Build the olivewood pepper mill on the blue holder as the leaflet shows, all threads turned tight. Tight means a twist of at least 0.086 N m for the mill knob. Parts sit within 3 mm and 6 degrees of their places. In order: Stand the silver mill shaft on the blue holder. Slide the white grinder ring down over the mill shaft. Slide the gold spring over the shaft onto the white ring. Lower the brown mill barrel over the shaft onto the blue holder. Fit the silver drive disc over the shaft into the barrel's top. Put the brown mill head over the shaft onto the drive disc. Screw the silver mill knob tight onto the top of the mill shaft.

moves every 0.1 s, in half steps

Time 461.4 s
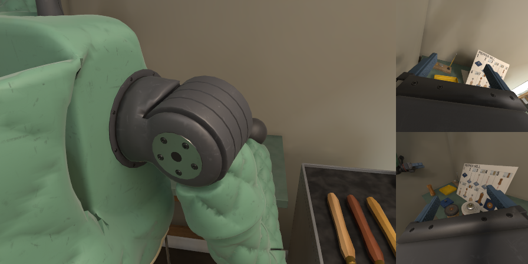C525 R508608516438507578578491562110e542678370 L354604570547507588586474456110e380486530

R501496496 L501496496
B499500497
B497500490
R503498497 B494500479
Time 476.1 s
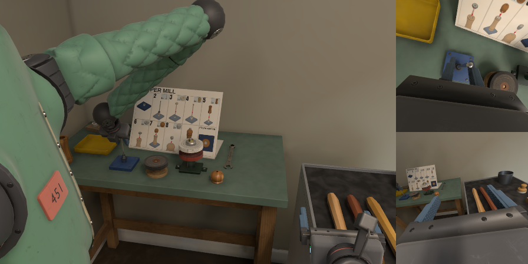C525 R570608384521507597597491479110e479678264 L421655556510582556598500482030e504525505

L497478485
L492460475e507472485
L483440465e507456482
L470432467e502458486
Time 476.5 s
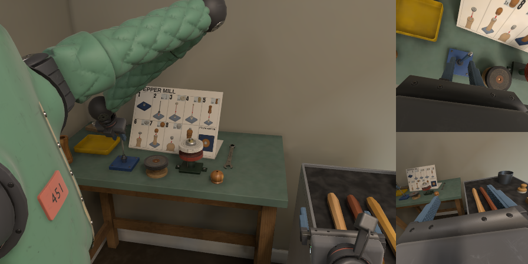C525 R570608384521507597597491479110e479678264 L419646550510582556598500482030e505519503

L455440486501498498500e489470501
L440458513503496500503e475488518
L424476544504494498500e458504538
L415490562506492499505e443518549
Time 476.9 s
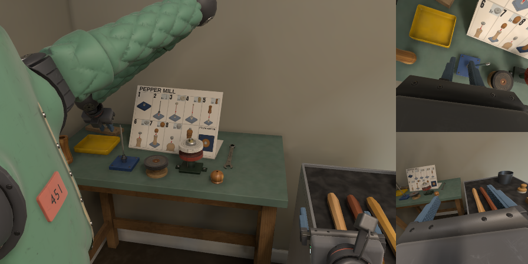C525 R570608384521507597597491479110e479678265 L405638556509581558599499486030e498516508

L412498568506492499500e443522549
L415500570506492499506e439526548
L421502572506494499500e446526543
L425502578506494499500e445526540
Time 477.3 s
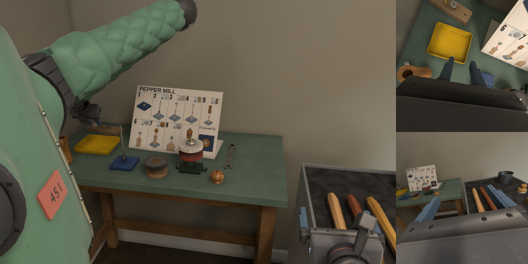C525 R570608384521507597597491479110e479677264 L387639572506579561600499491036e484521519

L431508583506492499500e442526538
L439512589507492501504e442526535
L447516594507492501500e449528530
L453520597506492499500e454530527
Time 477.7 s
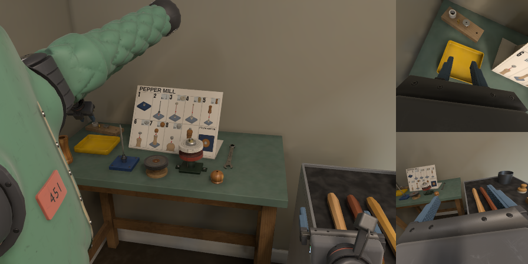C525 R570608384521507597597491479110e479677264 L374643592503576564600499496040e471526527

L461522600506492499500e453530526
L468524601507492501504e451530524
L474526603507492501500e450530523
L475528602506492499500e448532522
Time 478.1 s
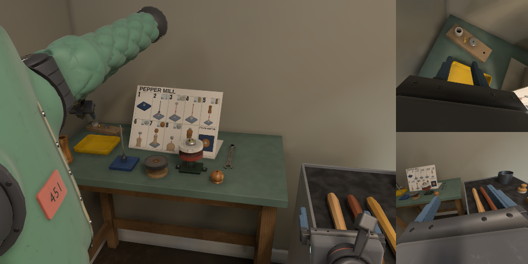C525 R570608384521507597597491479110e479677264 L368649612499574567600500501044e459532533

L478530601507492501500e438536524
L479534597507492501503e438536521
L483542590506494499500e434540520
L488544573504496501500e439540517
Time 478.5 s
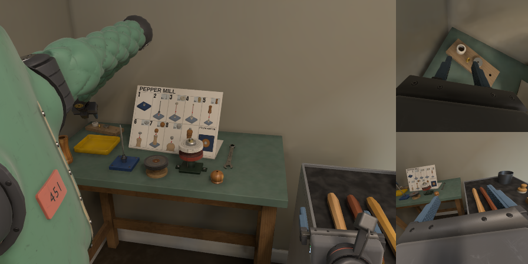C525 R570608384521507597597491479110e479677264 L363658636496571570600500507047e445539537

L493536552504496501500e450534513
L497522529
L499508510
L501498498
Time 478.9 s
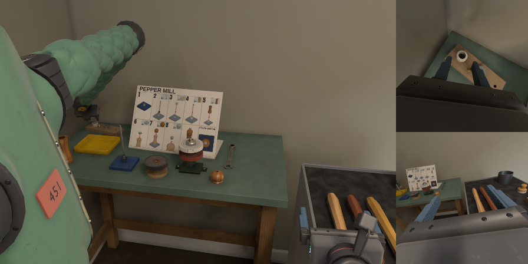C525 R570608384521507597597491479110e479677264 L362663642494570571600500508047e439543539

hold
hold
L498508509500500500497
L497518519500500500496
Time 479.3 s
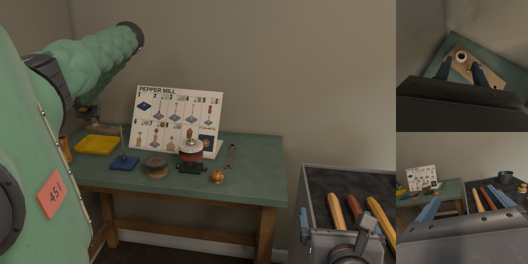C525 R570608383521507597597492479110e479677264 L362665643494570571600500508043e438544539

L496530530
L495536535
L496530530
L498518522
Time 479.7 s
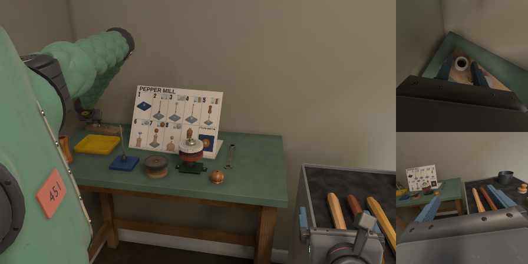C525 R570608384521507597597491479110e479677264 L362673651494570571600500508043e429549540

L499506510
hold
hold
L498496496500500500484
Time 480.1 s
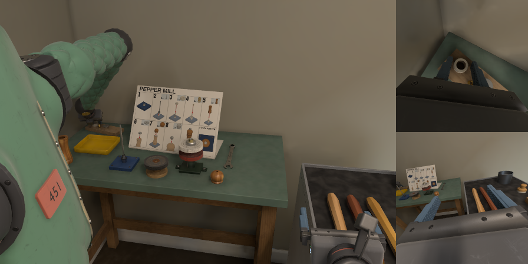C525 R570608383521507597597492479110e479677264 L362673651494570571600500508043e427550541

hold
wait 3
L500496497500500500494
hold
hold
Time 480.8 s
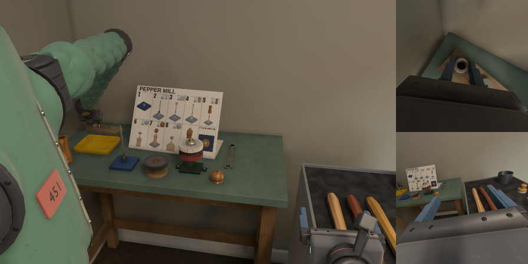C525 R570608384521507597597491479110e479677264 L362673652494570571600500508032e426550541

L498478496e496490502
L501458493
L509440479
L516432462500504500500
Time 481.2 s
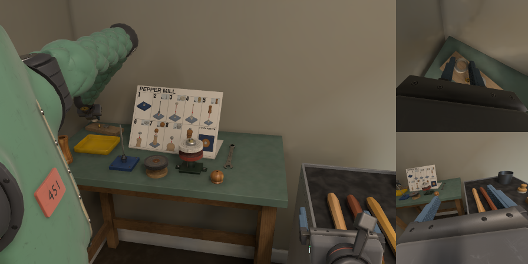C525 R570608384522507597597491479110e479677264 L363664649495570571600500508032e432546540

L530436436500512500500
L538444417500518500500e570466485
L543452408500520500500
L543454405501518498500
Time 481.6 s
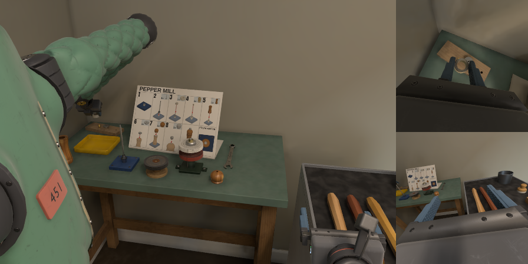C525 R570608383521507597597492479110e479677264 L370654634502570571600500497032e449538536

L545456402500518500500e569472477
L547458403498518499500e562470476
L551458404498520499500e557470475
L554456404500520500500e560472472
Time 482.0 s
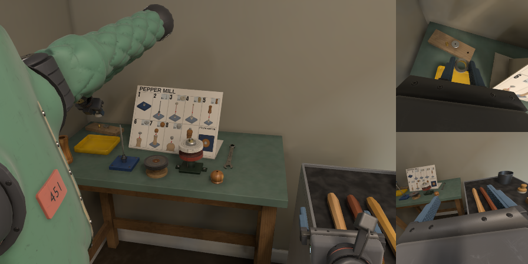C525 R570608384521507597597491479110e479677264 L382643611513570570598500482032e464530531

L555458406500520500500e560472469
L557458410498520499500e558472468
L560460409498518499500e558472465
L561462411500518500500e558470462
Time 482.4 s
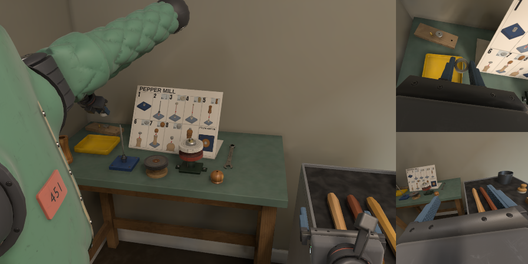C525 R570608383522507597597491479110e479677264 L394635594521570568595500470032e478523523

L561462411500520500500
L564462410498520499500
L566468409498520499500e554476457
L564476408500522500500e550478459
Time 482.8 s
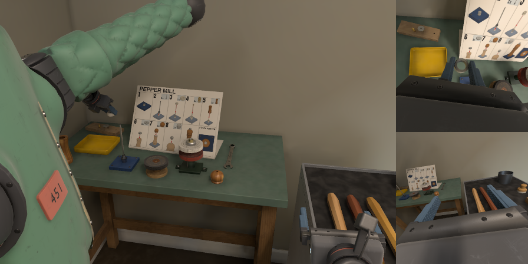C525 R570608384521507597597492479110e479677264 L408628575530570564590500457032e490517514

L561486408500520500500e550486459
L555498413498516499500e544492463
L541504432500512497500e532498474
L527506455501508498500e518500484
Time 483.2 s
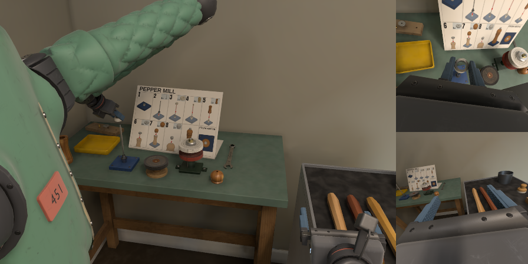C525 R570608383521507597597492479110e479678265 L421626557538570560584500446032e498515507

L511504478500506500500e513502490
L502500491
L498498496
hold
L498498496
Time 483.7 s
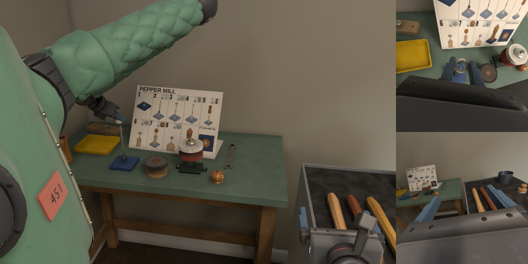C525 R570608384521507597597491479110e479678264 L422627555540570559583500445032e499515507

L498506496
L498516496
L497520497
L497524497
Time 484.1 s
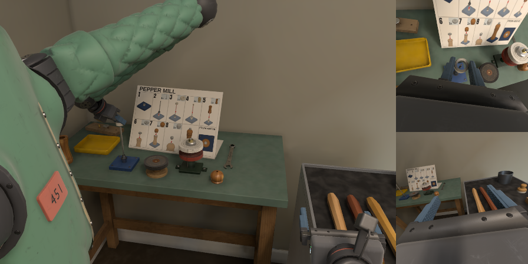C525 R570608383521507597597492479110e479678264 L422630555539570559583500445032e498517508

L498532499
L498542499e491524514
L500558497e483530520
L498572496e484542523
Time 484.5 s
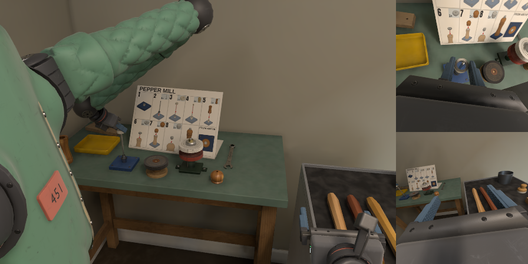C525 R570608384521507597597491479110e479677264 L422639555540570559583500445032e495523512

L498580496e482550524
L498584499e482552524
L498576499e479550522
L498564496e483540517
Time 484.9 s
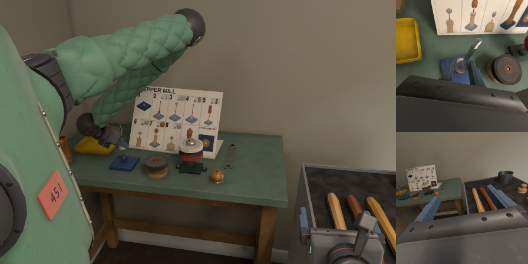C525 R570608384521507597597491479110e479677264 L422659555540570559583500445032e489534518

L498546496
L498530496
L498520496
L500516497
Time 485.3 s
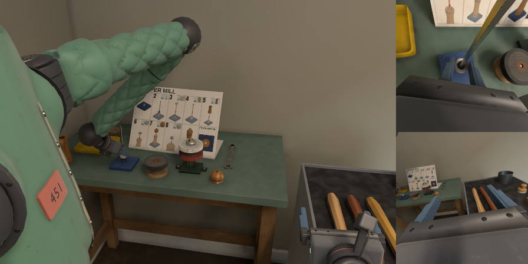C525 R570608383521507597597491479110e479677264 L422668555540570559583500445032e487539520

L498508499
hold
hold
L498498499500500500514
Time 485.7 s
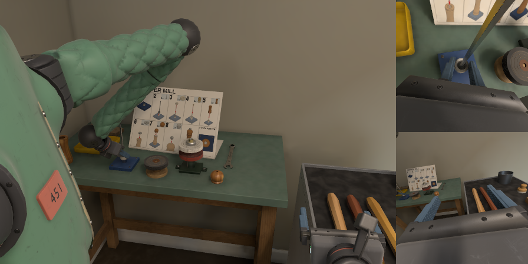C525 R570608384521507597597491479110e479677264 L422669555540570559583500445032e486540521

hold
hold
hold
L495490491
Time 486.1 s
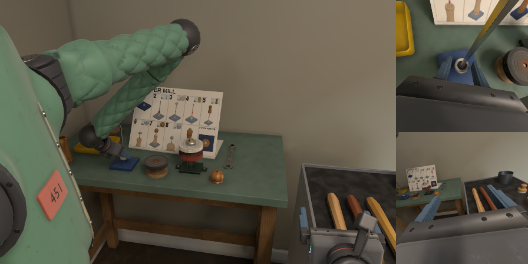C525 R570608384521507597597491479110e479677264 L422669555540570559583500445046e486540521

L488478483
L479462472
L467448465e503480497
L459444474e493478502
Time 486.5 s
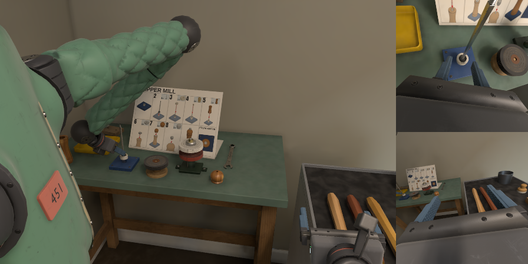C525 R570608383521507597597492479110e479678264 L416661549539570559583500445046e486538521

L457454495
L456466521500492500497
L457482545500480500500
L458492566500472500500
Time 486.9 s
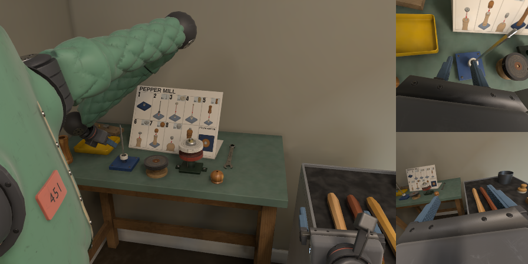C525 R570608384521507597597491479110e479677264 L407655556534570562588500453043e483535522

L456500583500472500500e482484509
L455502595500474500495e474490512
L453502597500474500500e474494512
L452502595500474500500e477498512
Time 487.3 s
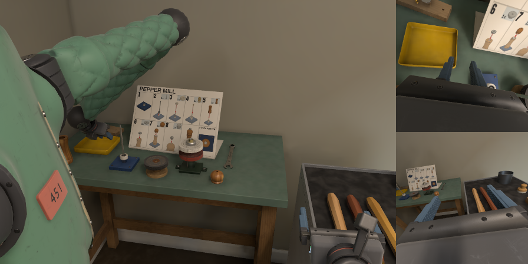C525 R570608384521507597597491479110e479677264 L398657577521571567596499471038e477533525

L453502597502474501500e477502512
L456502593502476501496e477504512
L456502593500476500500e473506514
L455502595500476500500e466504516
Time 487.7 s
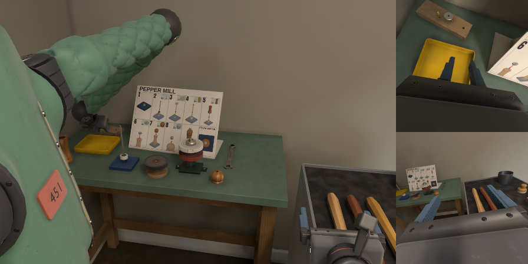C525 R570608384521507597597491479110e479677264 L388658598509571570599499488034e471533528

L452504595502474501500e462510518
L452504595502474501495e459512518
L453502594500476500500e452514520
L454502592500476500500e451512519
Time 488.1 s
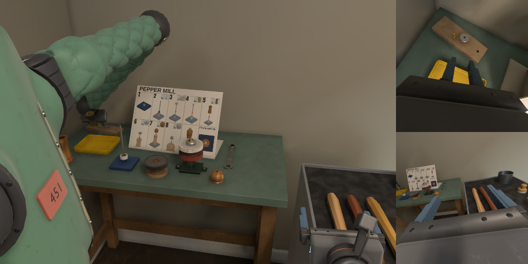C525 R570608384521507597597491479110e479678264 L378660619496571570600499507029e461535532

L458500588500476500500e448512519
L465500573500482500497e453512516
L475498549502488501500e464512512
L485496527502492501500
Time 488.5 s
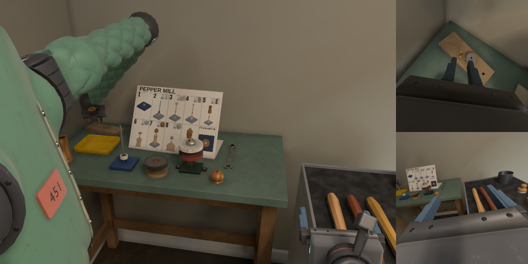C525 R570608384521507597597491479110e479677264 L372661633487571569598499519026e451536536

hold
L498496499
hold
hold
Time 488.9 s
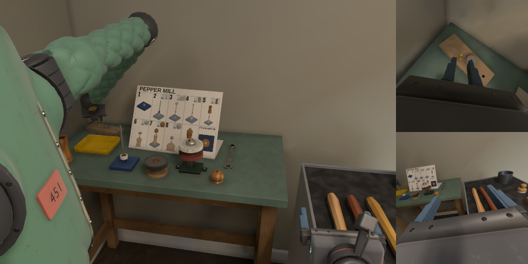C525 R570608383521507597597492479110e479677264 L371661634486571569598500520026e450536536

L496506507500500500497
L493516518500500500494
L491530529
L489536535
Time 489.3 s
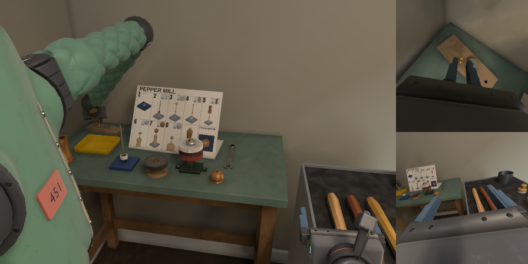C525 R570608384521507597597491479110e479677264 L370666639486571569598500520020e446540537

L490530531e451526512
L495520522
L498506509
L497498500
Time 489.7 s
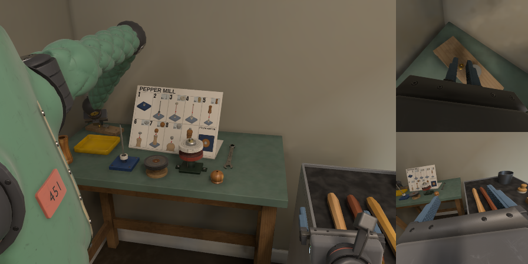C525 R570608384521507597597491479110e479677264 L369671643486571569598500520020e439544539

hold
L500496497500500500489
hold
hold
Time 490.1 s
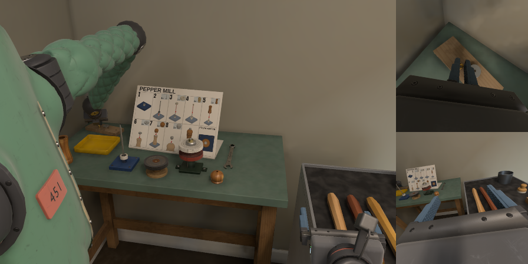C525 R570608384521507597597491479110e479677264 L369670643486571569598500520011e439544539

hold
hold
L500496497500500500497
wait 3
L498480496
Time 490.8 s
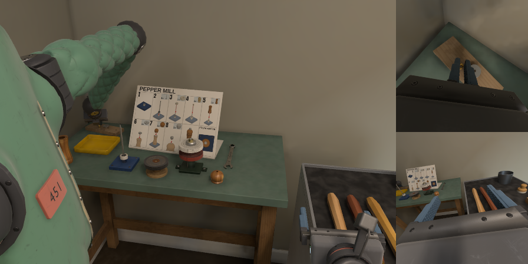C525 R570608384521507597597491479110e479677264 L369670643486571569598500520011e439544539

L499462494
L506446484
L513440469500502500500e535462490
L528446448500510500500e550462484
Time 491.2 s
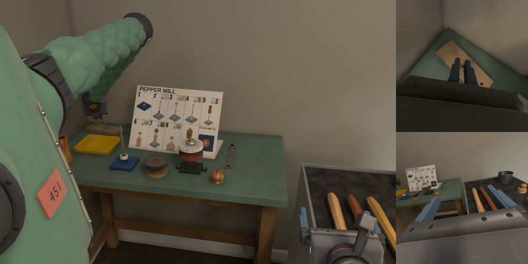C525 R570608384521507597597491479110e479677264 L371659639487571569598500518011e446537537

L537460427500516500500e559476482
L545466415500518500500e569478477
L546468411500516500500e567480475
L549466410500518500500e568474471
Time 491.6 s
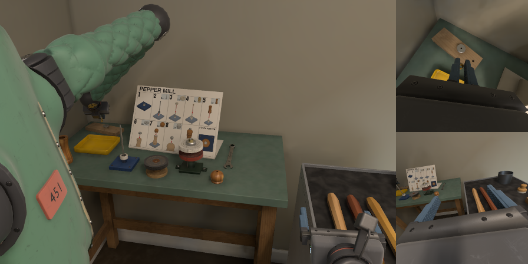C525 R570608384521507597597492479110e479677264 L382652621496571570600500506011e461530532

L548460415500520500500e560474472
L548454415500520500500e560472469
L549450413500520500500e559468466
L546450416498518499500e555468465
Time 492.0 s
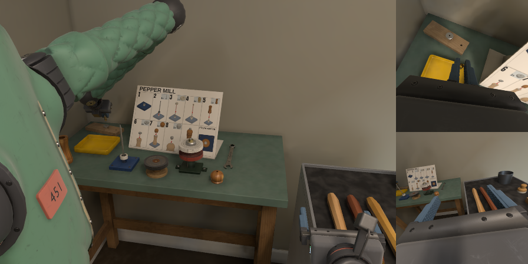C525 R570608384521507597597491479110e479677264 L392642603506571570600500491011e474523525

L548450418498518499500e551468464
L548448418501518498500e553468461
L548448418501518498500e552466460
L546448416500520500500e550466459
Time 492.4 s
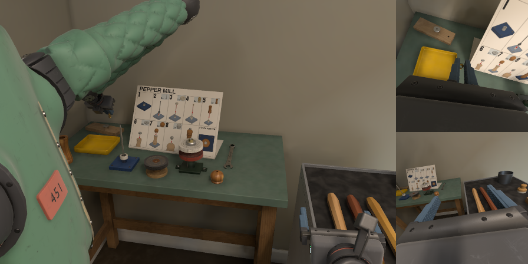C525 R570608384521507597597491479110e479677264 L403631585516570569598500478011e486515516

L546452416500520500500e549468457
L549460413498520499500e546472457
L551468410498522499500e542478459
L549482413500518500500e543486461
